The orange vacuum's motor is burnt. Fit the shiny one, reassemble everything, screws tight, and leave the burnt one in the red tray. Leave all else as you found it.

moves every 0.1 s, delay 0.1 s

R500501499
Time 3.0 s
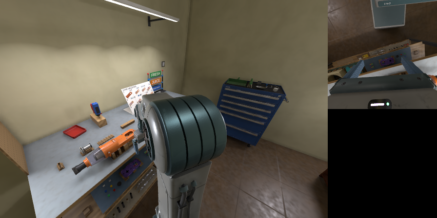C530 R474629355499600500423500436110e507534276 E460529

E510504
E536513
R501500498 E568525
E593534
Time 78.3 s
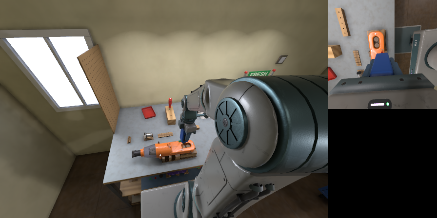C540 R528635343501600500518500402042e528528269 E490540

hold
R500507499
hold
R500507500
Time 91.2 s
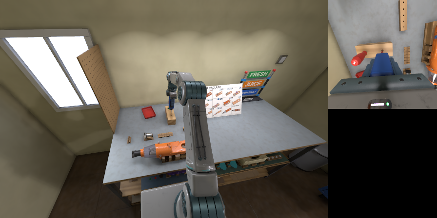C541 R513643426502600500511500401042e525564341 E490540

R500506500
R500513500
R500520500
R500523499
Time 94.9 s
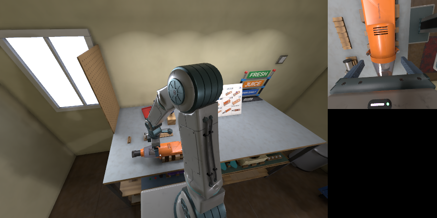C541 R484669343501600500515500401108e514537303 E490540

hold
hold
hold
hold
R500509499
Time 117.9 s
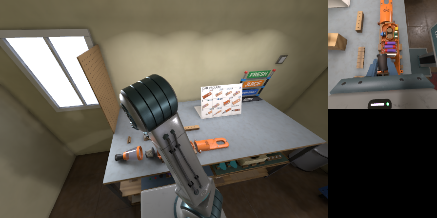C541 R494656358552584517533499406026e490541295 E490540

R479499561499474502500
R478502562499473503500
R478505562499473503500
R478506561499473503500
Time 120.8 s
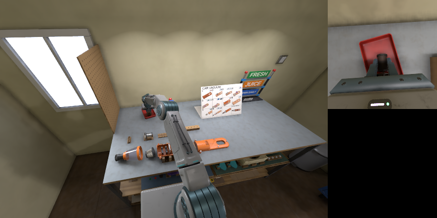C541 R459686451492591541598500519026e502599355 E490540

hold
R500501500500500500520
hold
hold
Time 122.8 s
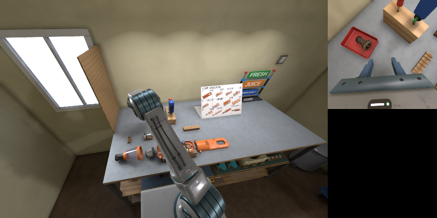C541 R465666410536586536573498432052e479567324 E490540

R507497443503537497500
R506498444503536497500
R504506451503531497500
R503515460502525498503
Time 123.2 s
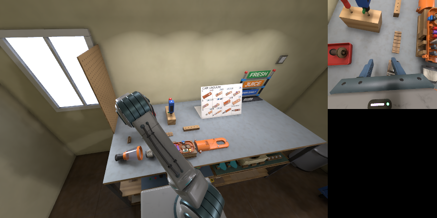C541 R468667385553583515527500404052e472565315 E490540

R502520476500516498500
R501518490500507499500
R500511497
hold
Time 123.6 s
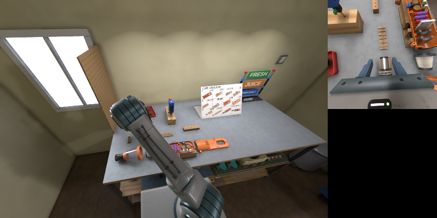C541 R468673381556582510516500401055e469568315 E490540

hold
hold
hold
R501508499499500500490
R502516498499500500482
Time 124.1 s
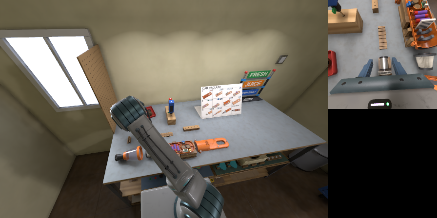C541 R468675380556583509517500401037e468569316 E490540

R502522498500500500500e491512502
R501522498
R500518498
R501512500
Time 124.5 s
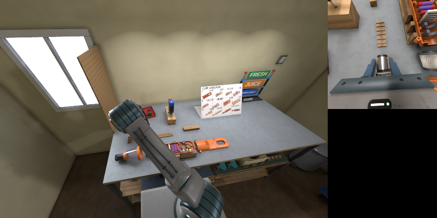C541 R469683380556583509517500401037e466574317 E490540

hold
R500501500
R500499500500500500463
R500500500
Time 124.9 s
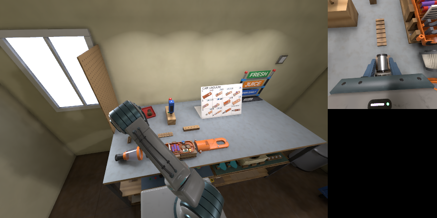C541 R469685380556583509516500401029e465575318 E490540

R500500500
hold
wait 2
R500492500
R500483500
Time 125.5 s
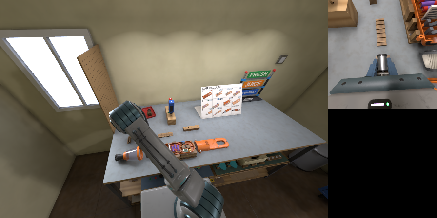C541 R469683380556582509517500401026e466574317 E490540

R500471500
R501462499
R503455496
R508454491
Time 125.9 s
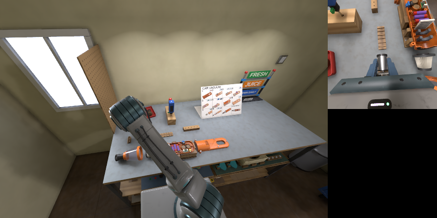C541 R470666379555583509517500401026e470564313 E490540

R519464479499501501500
R530478467499501502500
R535486460500500503500
R536490457499500503500
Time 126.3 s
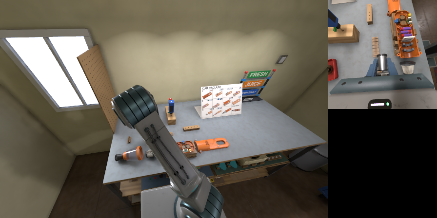C541 R480657367553584509516500401026e481549303 E490540

R537495456499501503500
R536501457499501503500e525478475
R531509462499501502500
R524517470499501501500
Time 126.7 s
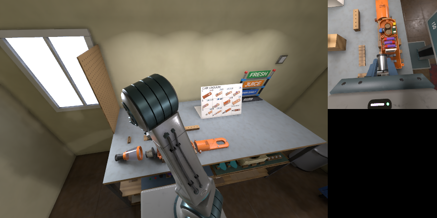C540 R495657349550586508516500401026e492540293 E490540

R515526484
R506530494
R500526499
R500518499
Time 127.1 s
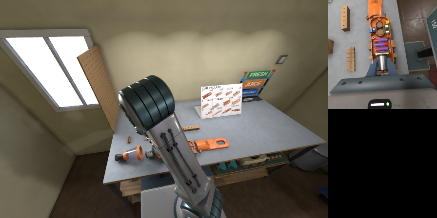C541 R499669345550586507515499401026e487543296 E490540

R501509499
hold
hold
hold
hold
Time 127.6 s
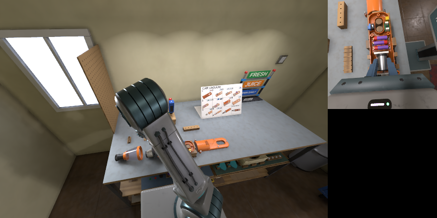C541 R499671344549587507515500401026e486544297 E490540

R499501501
R499503501
R500504500
R500503500500500501500
R500503500
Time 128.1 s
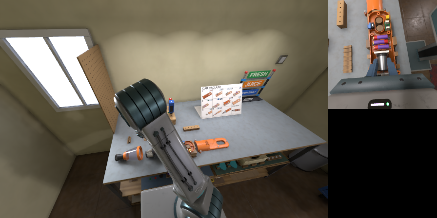C541 R499672345549587507515500401026e485545298 E490540

hold
R499502499
R498502499
R498502500500500499500
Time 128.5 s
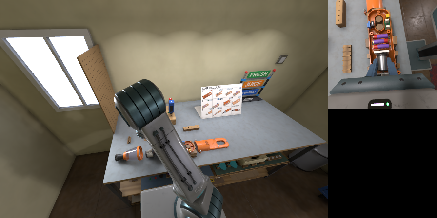C541 R499674345549587507515500401026e484546298 E490540

R499502500501500498500
R499502500501500497500
R500502500501500497500
R500503500500500496500
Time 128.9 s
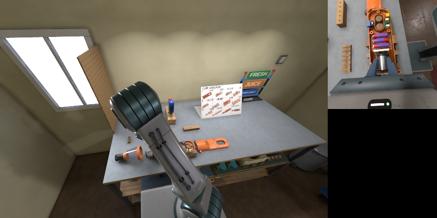C541 R499675344553585508515500401026e481548298 E490540

R500503500500500496500
R500503500501500497500
R500503500
R501503500
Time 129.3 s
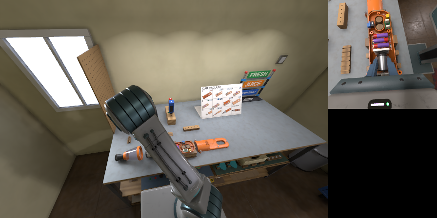C541 R499676344556583509515500401026e478550299 E490540

R500502500
R500502500
hold
hold
R500500500
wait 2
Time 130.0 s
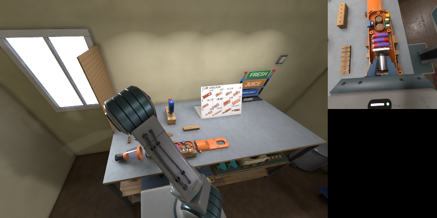C541 R498676344556583509515500401026e477550299 E490540

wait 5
R500500500500500500512
hold
hold
hold
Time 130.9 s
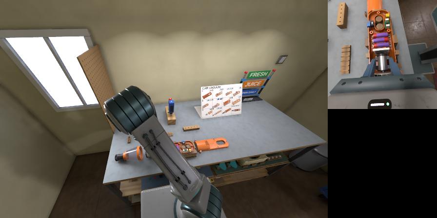C541 R498677344556583509515500401038e477550299 E490540

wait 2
R500492500
R501483500500500500503
R502472500
R505465500499500501533
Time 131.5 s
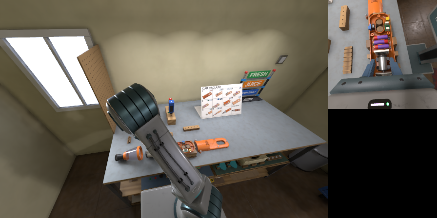C541 R499668345555583509515500401056e482546296 E490540

R516469503499500503500
R531480505499500506531
R543492508498500508500
R552499509498500510504
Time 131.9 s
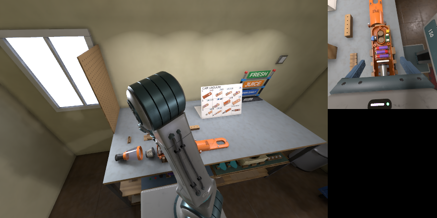C541 R513660347547588507515499401107e498537293 E490540

R555503510498500511500
R556503509499500511500
R555503510499500511500
R555504510498500511500
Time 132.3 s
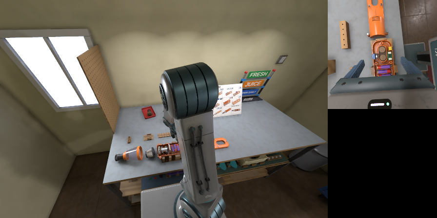C541 R535661351534594505515500401107e513534297 E490540

R555507512498500511500
R555509512499500511500
R555509513499500511500
R555510513499500511500
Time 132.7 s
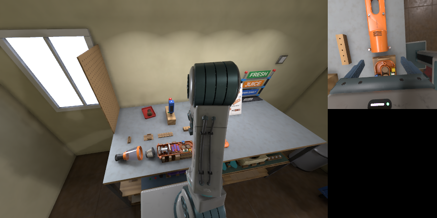C541 R561665358516599502515500401107e528537306 E490540

R554512513498500511500
R552514513498500510500
R543520511499500508500
R530526508500499506500
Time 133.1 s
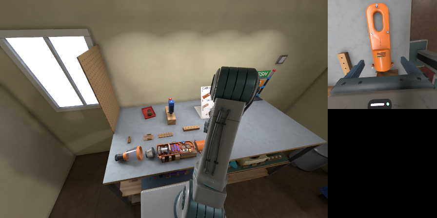C541 R581673363502600500515499401107e548544316 E490540

R516524504500499504500
R506518501e509511512
R501510500
hold
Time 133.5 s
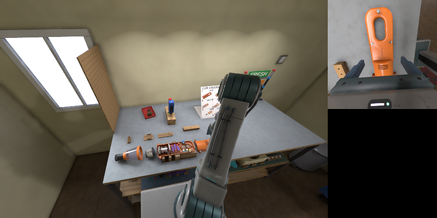C541 R584680363499600500515500401107e554550321 E490540

hold
hold
hold
R500506500
R500514499500500500497
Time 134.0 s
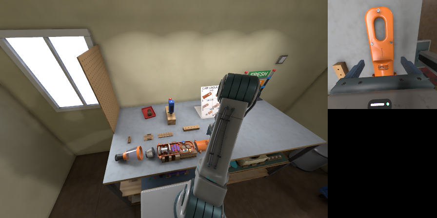C541 R584680364500600500515500401107e554550322 E490540

R500522500
R500525500
R501521500
R501514500
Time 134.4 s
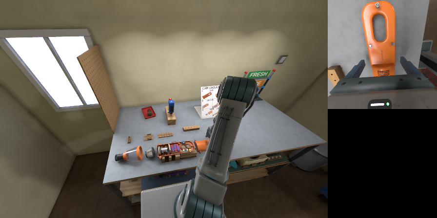C541 R584689363499600500515500401104e558555327 E490540

R500507500
hold
hold
R500500500500500499460
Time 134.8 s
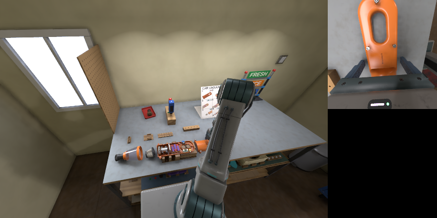C541 R584692363500600500515500401104e559557328 E490540

R500500500500500500460
R499500500500500500460
R500500500500500500490
R500500500500500500490
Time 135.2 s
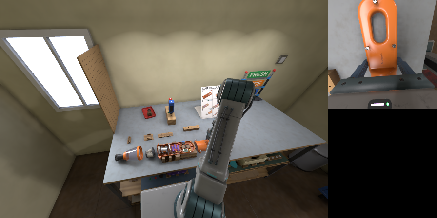C541 R584692363500600500515500401083e558557328 E490540

R500500500500500500490
hold
hold
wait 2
R500490500
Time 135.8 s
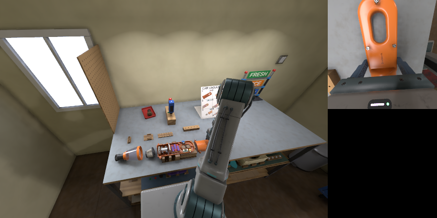C541 R584692363500600500515500401083e558557328 E490540

R500479500
R500465499
R499455498
R496447496
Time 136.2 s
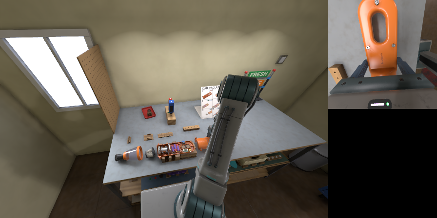C541 R584675363500600500515500401083e554548320 E490540

R490447493
R473460490
R456476488
R445488488
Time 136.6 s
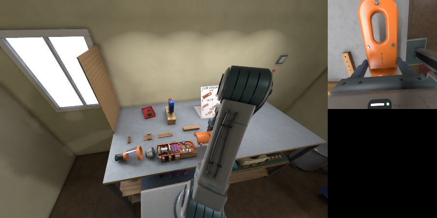C541 R570660359500600500515500401083e544538306 E490540

R442495489500500500500e472489482
R442498489
R441499489
R442499489
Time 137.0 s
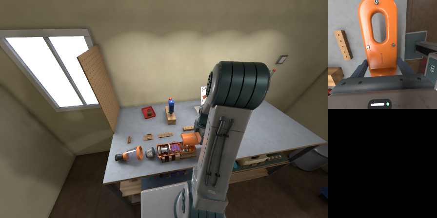C541 R548659354501600500515500401083e533534298 E490540

R442500489
R442500489
R445500490
R455506492
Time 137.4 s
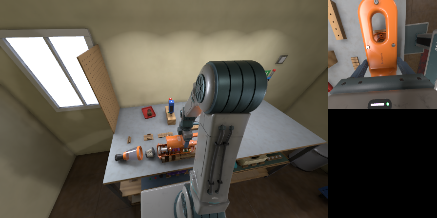C541 R521660349500600500515500401083e526532294 E490540

R466512494
R481516497
R493515499
R500509500
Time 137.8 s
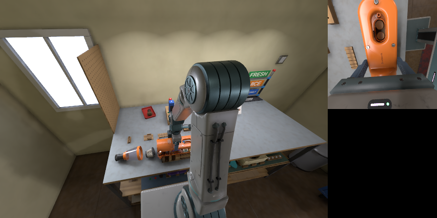C541 R513665348500600500515500401083e522534298 E490540

R501503500
hold
hold
hold
R501500500500500501500
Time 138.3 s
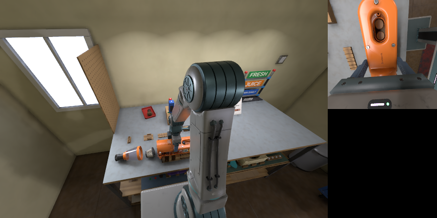C541 R514666348500600500515500401083e522534299 E490540

R501502500500500503500
R501505499500500504500
R501506499500500503500
R500505499
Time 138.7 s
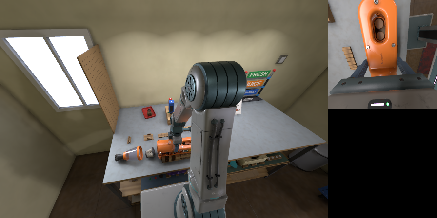C541 R514668347496600500515500401083e524535301 E490540

R500505500
R500505500501500500500
R500505499
R500505499
